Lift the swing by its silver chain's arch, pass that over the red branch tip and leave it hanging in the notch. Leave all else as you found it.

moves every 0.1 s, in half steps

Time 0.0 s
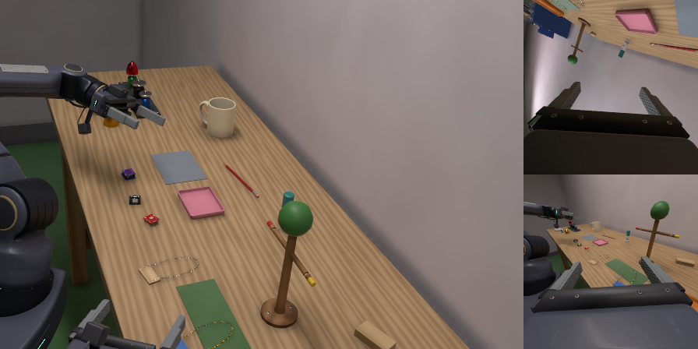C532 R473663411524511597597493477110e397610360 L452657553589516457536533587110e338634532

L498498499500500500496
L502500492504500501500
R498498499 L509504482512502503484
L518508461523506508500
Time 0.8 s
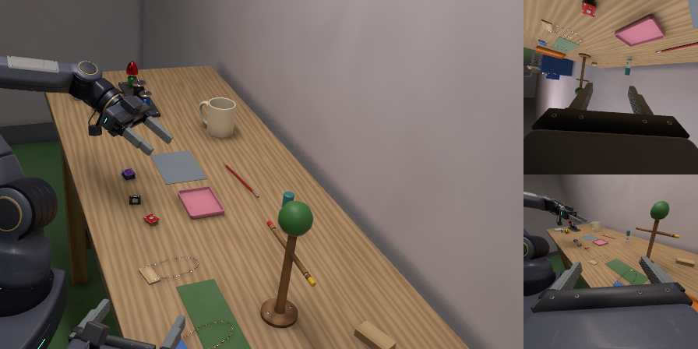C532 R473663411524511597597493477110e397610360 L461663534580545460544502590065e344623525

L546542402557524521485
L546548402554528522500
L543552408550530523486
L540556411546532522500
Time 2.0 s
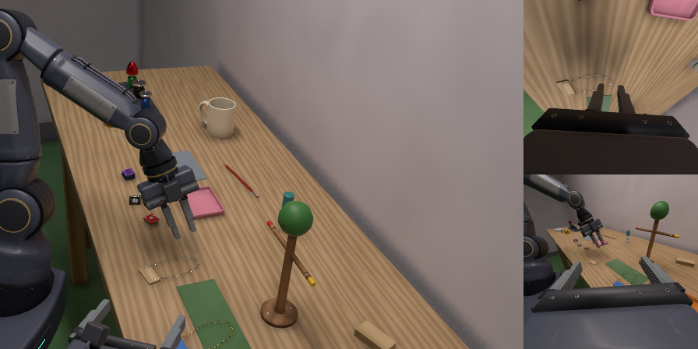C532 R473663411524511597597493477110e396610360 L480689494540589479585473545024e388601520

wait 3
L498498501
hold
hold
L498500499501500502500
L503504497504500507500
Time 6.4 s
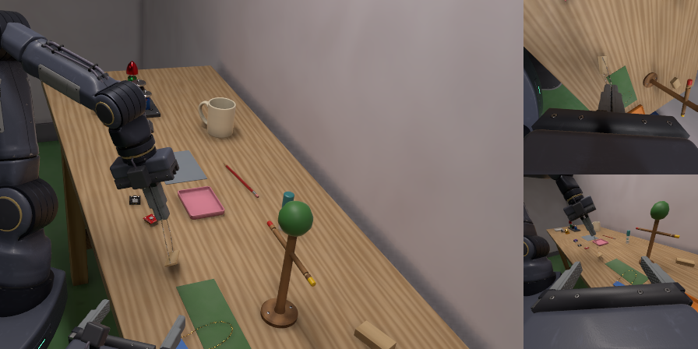C532 R473663411524511597597493477110e397610360 L470666478538592490591461488001e383603525

L496464499501516488500
L498484499500508494500
hold
hold
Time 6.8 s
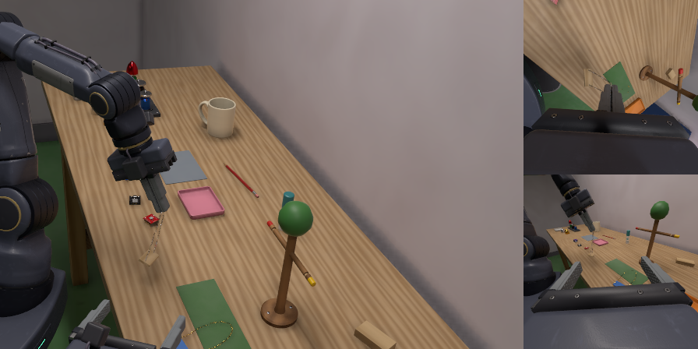C532 R473663411524511597597493477110e397610360 L470663478541591488589458483001e380605526

hold
hold
hold
hold
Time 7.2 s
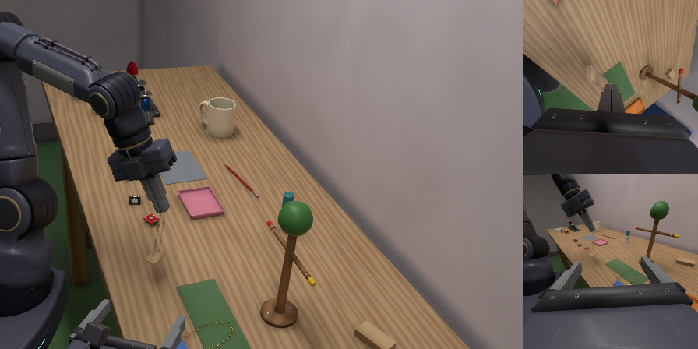C532 R473663411524511597597493477110e397610360 L470663478540591488589458483001e380605526

hold
hold
hold
hold
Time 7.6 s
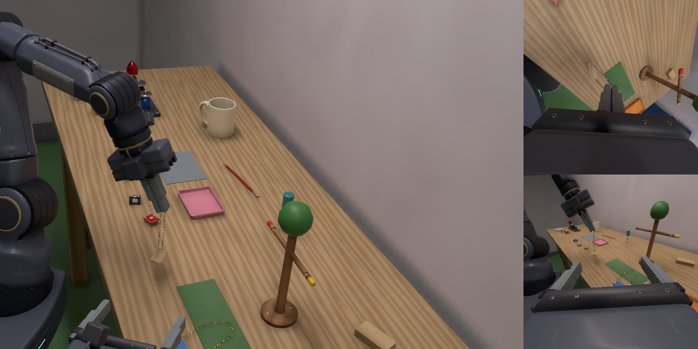C532 R473663411524511597597493477110e397610360 L470663478540591488589458483001e380605526

hold
hold
hold
hold
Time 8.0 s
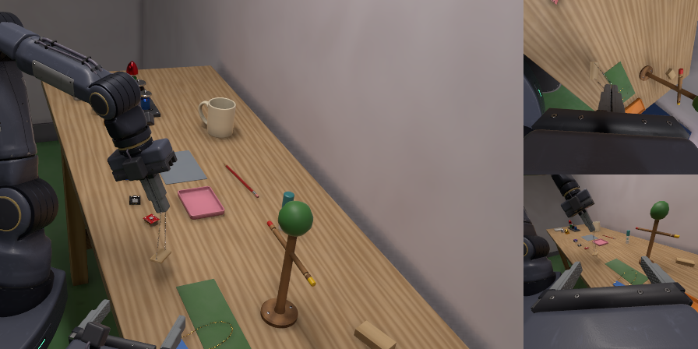C532 R473663411524511597597493477110e397610360 L470663478540591488589458483001e380605526

hold
hold
hold
hold
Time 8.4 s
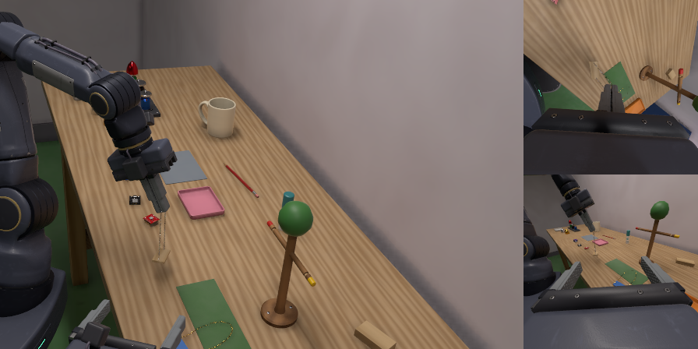C532 R473663411524511597597493477110e397610360 L470663478540591488589458483001e380605526

hold
hold
hold
hold
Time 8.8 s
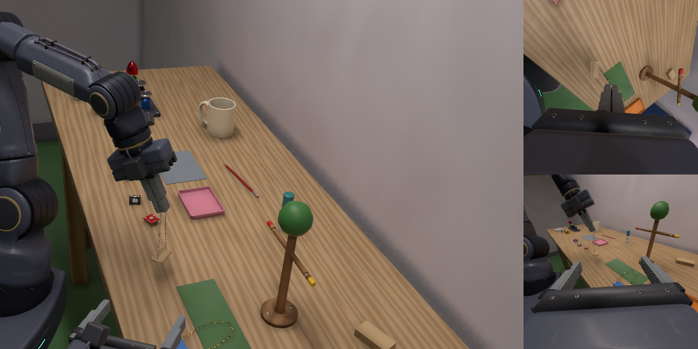C532 R473663411524511597597493477110e397610360 L470663478540591488589458483001e380605526

hold
hold
hold
hold
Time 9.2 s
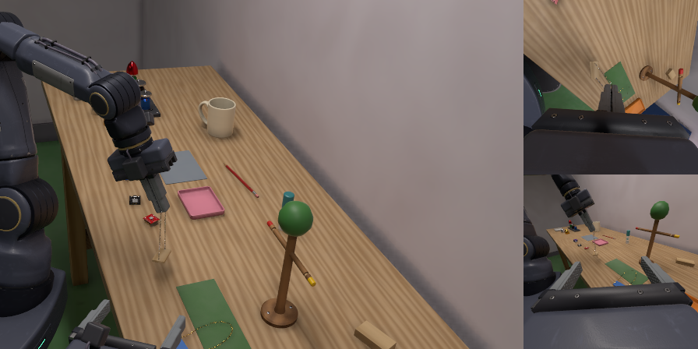C532 R473663411524511597597493477110e397610360 L470663478540591488589458483001e380605526

hold
hold
hold
hold
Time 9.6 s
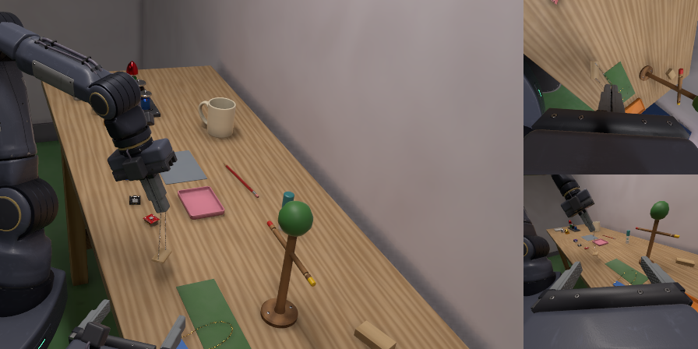C532 R473663411524511597597493477110e397610360 L470663478540591488589458483001e380605526

hold
hold
hold
hold
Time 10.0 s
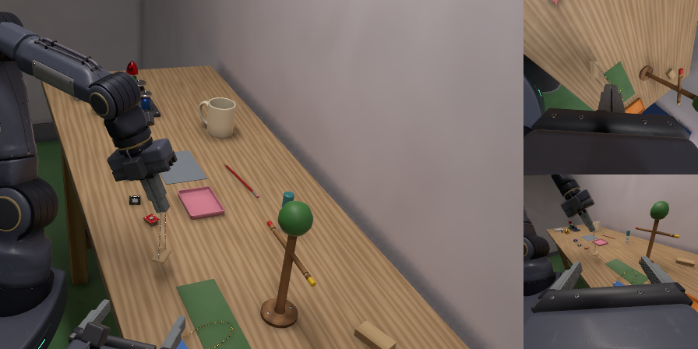C532 R473663411524511597597493477110e397610360 L470663478540591488589458483001e380605526

hold
hold
hold
hold
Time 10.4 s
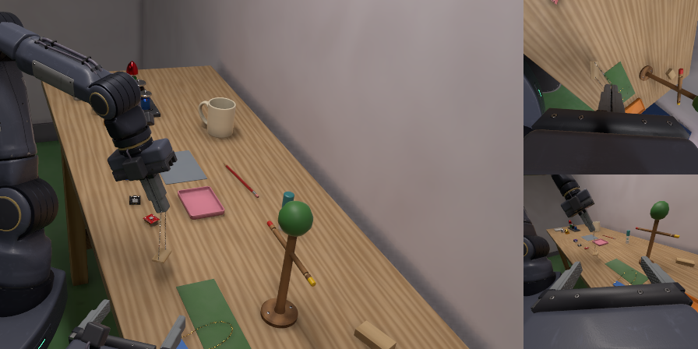C532 R473663411524511597597493477110e397610360 L470663478540591488589458483001e380605526

hold
hold
hold
hold
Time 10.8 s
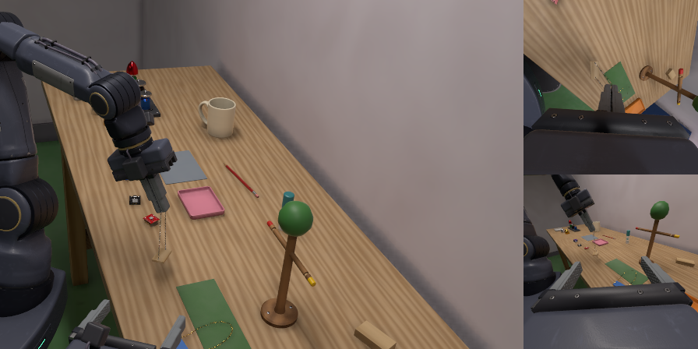C532 R473663411524511597597493477110e397610360 L470663478540591488589458483001e380605526

hold
hold
hold
hold
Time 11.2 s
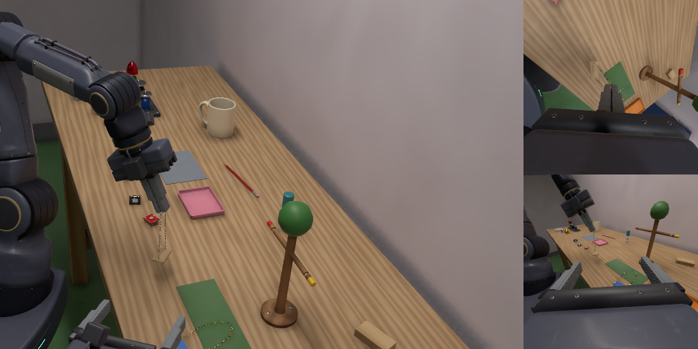C532 R473663411524511597597493477110e397610360 L470663478540591488589458483001e380605526

hold
hold
L502496501502502501500
L508492500504504499500
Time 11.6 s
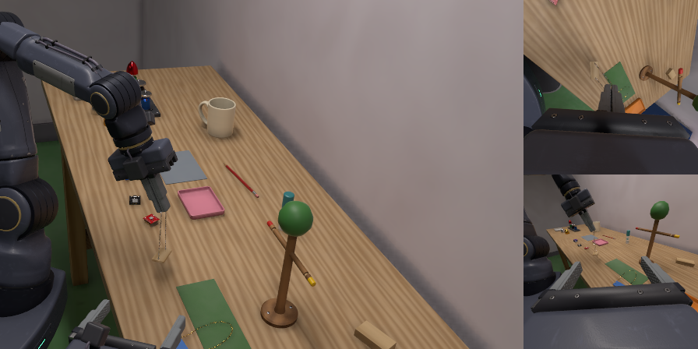C532 R473663411524511597597493477110e397610360 L471663478540591488589458482001e380604526

L521486499509510498500
L535480499513518497500
L552470499519526497500
L566462499524534496500
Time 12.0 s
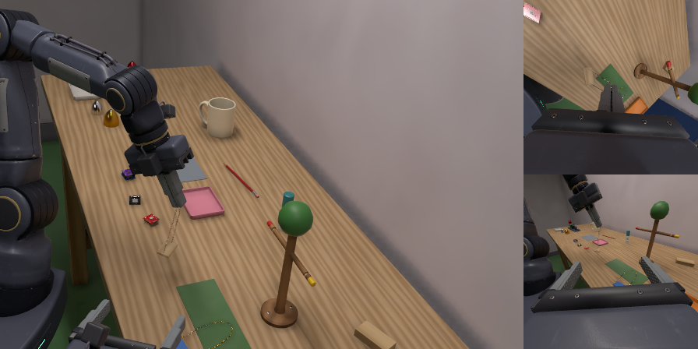C532 R473663411524511597597493477110e397610360 L480658478541591493584460465001e388603525

L583456499531542494500
L595452502535546493500
L599454507537546493500
L598458511535546493500
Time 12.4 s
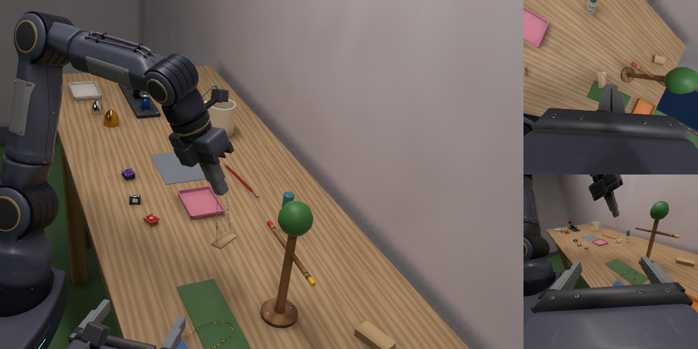C532 R473663411524511596597493477110e396610360 L500649478543590501566469431001e406601521

L588468512531542494500
L575476513526536494500
L558484515522528495500
L542490513516520496500
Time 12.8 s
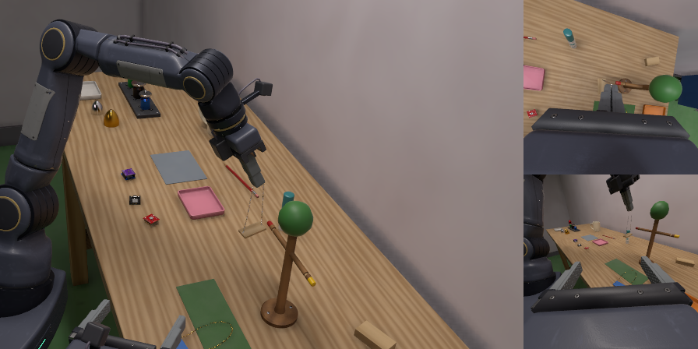C532 R473663411524511597597493477110e396610360 L515644481547588506546482413001e419603517

L525496508509512496500
L513498505505506497500
L503498503
hold
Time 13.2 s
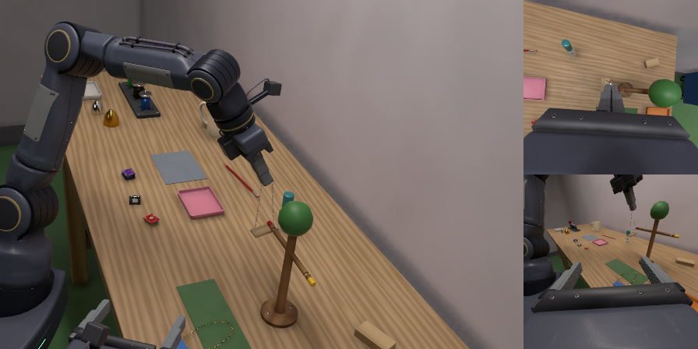C532 R473663411524511597597493477110e396610360 L518644482548587507542484410001e422603516

hold
hold
hold
hold
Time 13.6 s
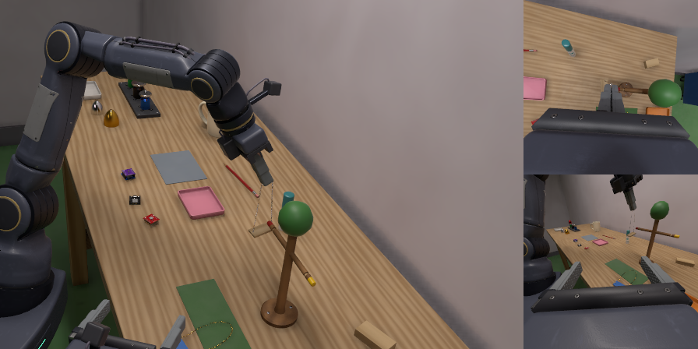C532 R473663411524511597597493477110e396610360 L518644482548587507542484411001e422603516

hold
hold
hold
hold
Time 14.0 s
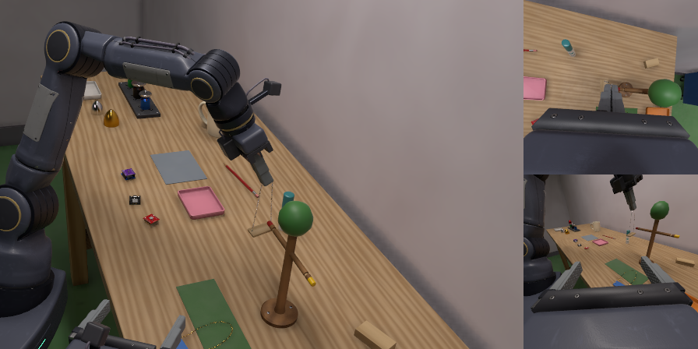C532 R473663411524511597597493477110e396610360 L518644482548587507542484411001e422603516

L501498498
L502500494
L505500489
L507502481
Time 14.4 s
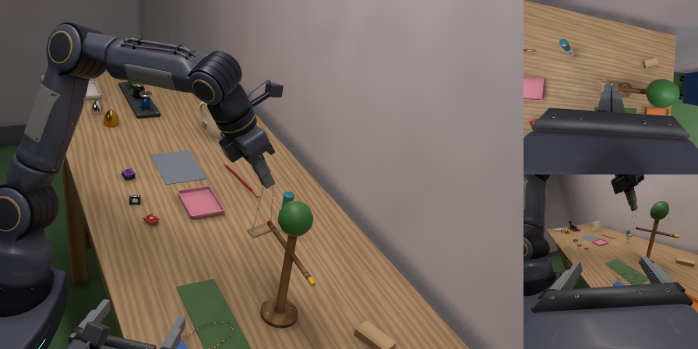C532 R473663411524511597597493477110e396610360 L519644480548587507542484411001e423603516

L510504476
L512508470
L512514468
L512520470
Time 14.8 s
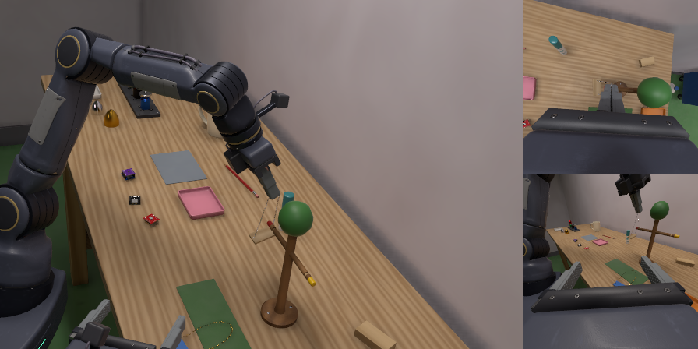C532 R473663411524511597597493477110e396610360 L521647474548587507542484411001e428604513

L510524476
L507528481
L505534487
L502536494
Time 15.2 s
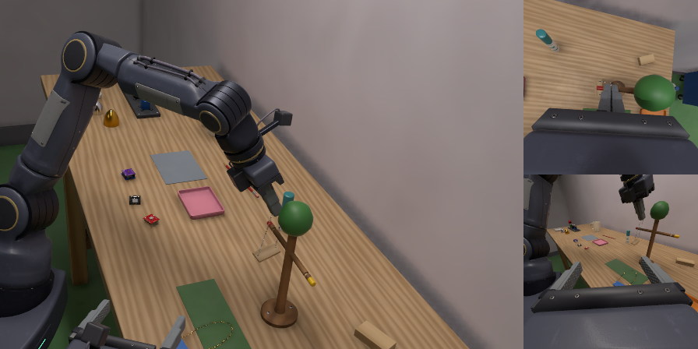C532 R473663411524511597597493477110e396609360 L523654470548587507542484411001e431605511

L500534500
L498530501
L498522501
L498516499
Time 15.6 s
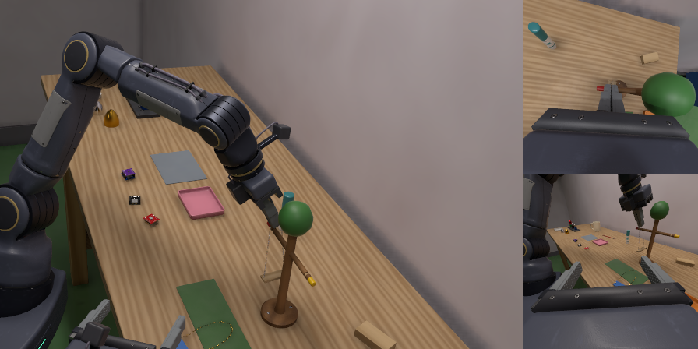C532 R473663411524511597597493477110e396609360 L523659470548587507542484411001e431606511

L498510499
L498506501
L498502501
hold
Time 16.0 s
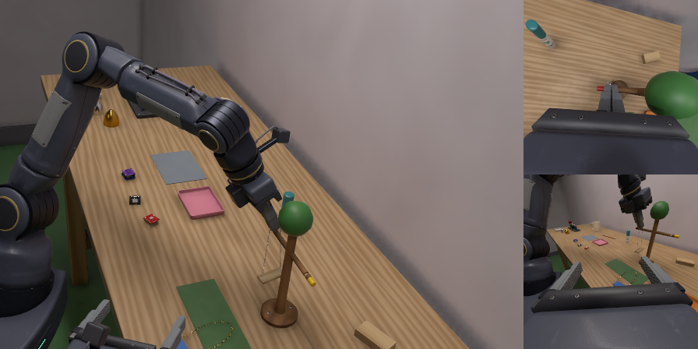C532 R473663411524511597597493477110e396610360 L523661470548587507542484411001e431606512

hold
hold
hold
hold
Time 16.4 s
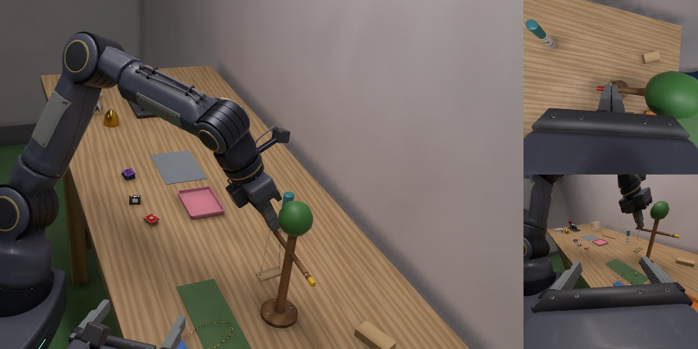C532 R473663411524511597597493477110e396610360 L523661470548587507542484411001e431606512

hold
hold
hold
L498498499500500500513
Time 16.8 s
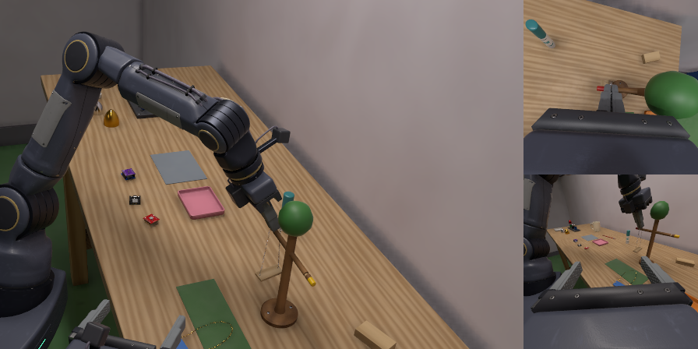C532 R473663411524511597597493477110e396610360 L523661470548587507542484411001e431606512

hold
hold
hold
hold
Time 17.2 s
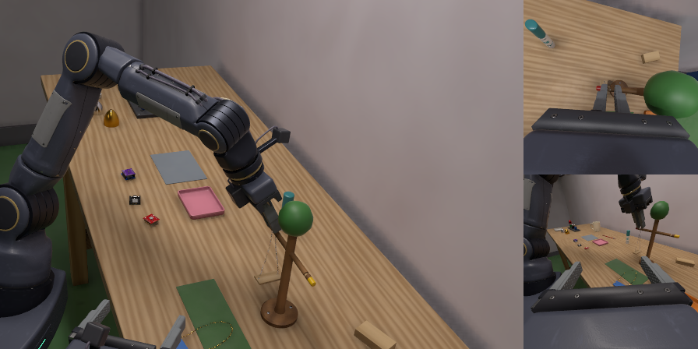C532 R473663411524511597597493477110e396610360 L523661470548587507542484411013e431606511

hold
L495494503500500500506
L488486505
L478468507500500500517
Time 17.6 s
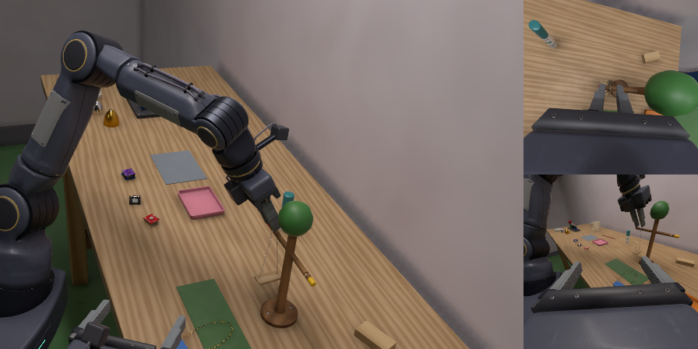C532 R473663411524511597597493477110e396610360 L522659471548587507542484411027e430605512

L463448509
L453434513500502500520
L449430514
L457438514500500500509
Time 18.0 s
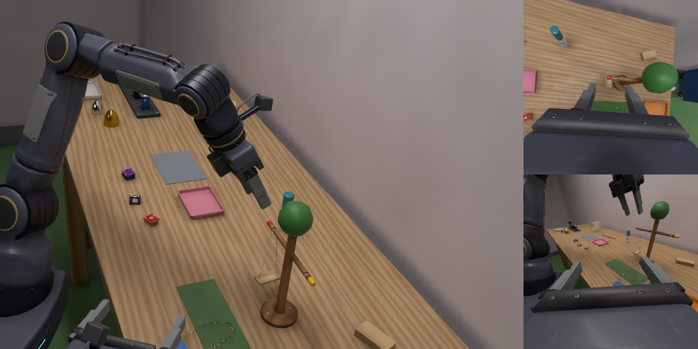C532 R473663411524511597597493477110e396610360 L513646473548587507541484410060e422603515

L468454510
L480474505
L491488502
hold
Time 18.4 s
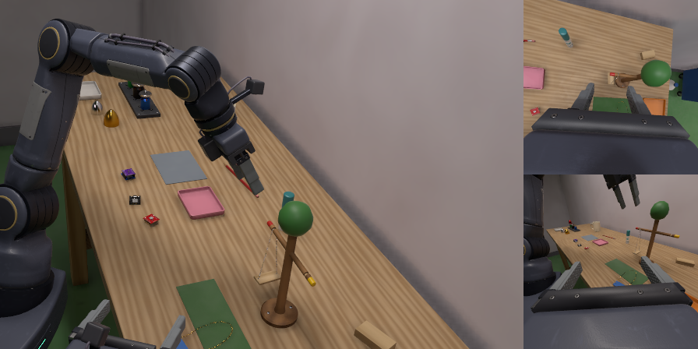C532 R473663411524511597597493477110e396610360 L510641474548587507541484410060e419602516

hold
hold
L498500501
hold
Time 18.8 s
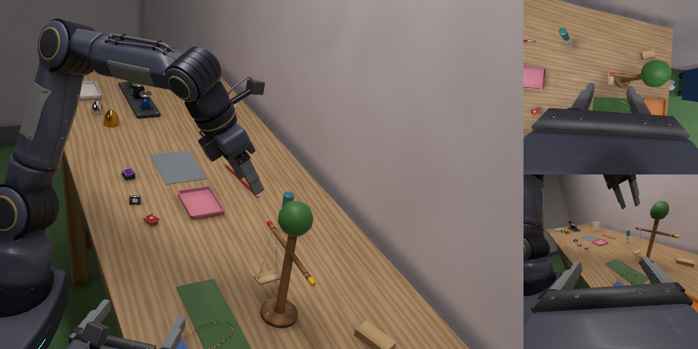C532 R473663411524511597597493477110e396610360 L510641474548587507541484410060e419602516

hold
hold
hold
hold
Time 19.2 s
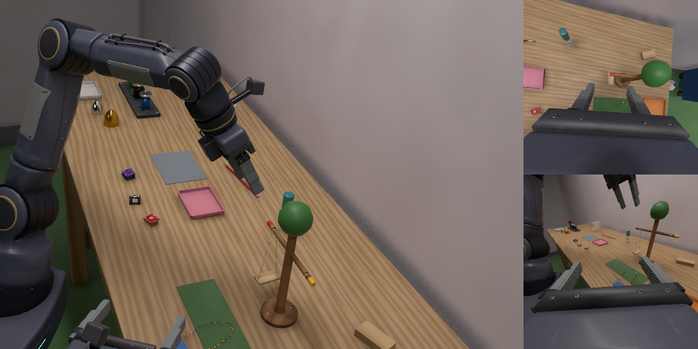C532 R473663411524511597597493477110e396610360 L510641474548587507541484410060e419602516

hold
hold
hold
hold
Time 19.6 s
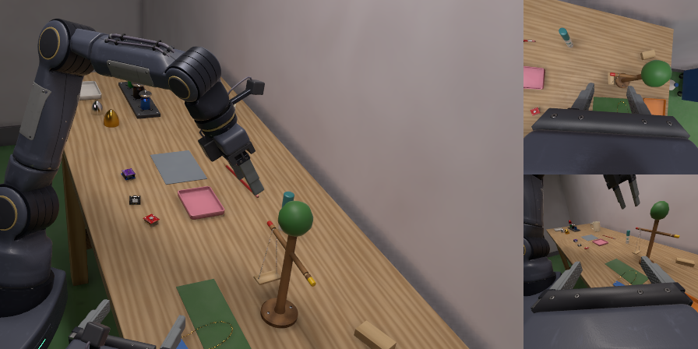C532 R473663411524511597597493477110e396610360 L510641474548587507541484410060e419602516

done
